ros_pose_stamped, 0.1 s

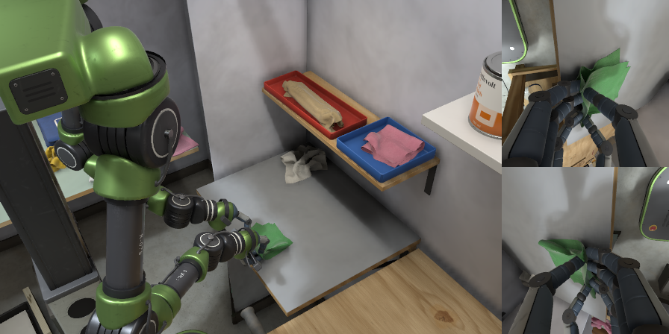R 353 -89 927, 46 22 -86, -89 5 -46, 0, tips 0 -9 144, 12 8 146, -12 7 148. L 354 -14 927, 46 -24 -86, 88 0 47, 0, tips 0 6 145, 12 -11 146, -12 -7 149. Base. Camera -50 -884 1997, 35 68 -64, 86 -50 -7
right_pose: {position: {x: 0.3534, y: -0.0890, z: 0.9273}, orientation: {x: -0.685, y: 0.680, z: -0.088, w: 0.246}}
right_gripper: {position: 0.0000}
right_thumb: {thumb_x: 0.0000, thumb_y: -0.0088, thumb_z: 0.1441}
right_index: {index_x: 0.0115, index_y: 0.0082, index_z: 0.1458}
right_middle: {middle_x: -0.0115, middle_y: 0.0066, middle_z: 0.1479}
left_pose: {position: {x: 0.3537, y: -0.0142, z: 0.9274}, orientation: {x: 0.701, y: 0.661, z: 0.088, w: 0.253}}
left_gripper: {position: 0.0000}
left_thumb: {thumb_x: 0.0000, thumb_y: 0.0055, thumb_z: 0.1448}
left_index: {index_x: 0.0115, index_y: -0.0106, index_z: 0.1458}
left_middle: {middle_x: -0.0115, middle_y: -0.0071, middle_z: 0.1487}
base: {forward: 0.0000, left: 0.0000, turn_left: 0.000}

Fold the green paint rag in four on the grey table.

right_pose: {position: {x: 0.3396, y: -0.0893, z: 0.9256}, orientation: {x: -0.675, y: 0.659, z: -0.143, w: 0.300}}
right_thumb: {thumb_x: 0.0000, thumb_y: 0.0051, thumb_z: 0.1372}
right_index: {index_x: 0.0115, index_y: -0.0021, index_z: 0.1415}
right_middle: {middle_x: -0.0115, middle_y: -0.0090, middle_z: 0.1406}
left_pose: {position: {x: 0.3390, y: -0.0136, z: 0.9244}, orientation: {x: 0.692, y: 0.639, z: 0.144, w: 0.305}}
left_thumb: {thumb_x: 0.0000, thumb_y: -0.0093, thumb_z: 0.1375}
left_index: {index_x: 0.0115, index_y: -0.0009, index_z: 0.1418}
left_middle: {middle_x: -0.0115, middle_y: 0.0109, middle_z: 0.1402}
base: {forward: 0.0001, left: -0.0001, turn_left: 0.000}
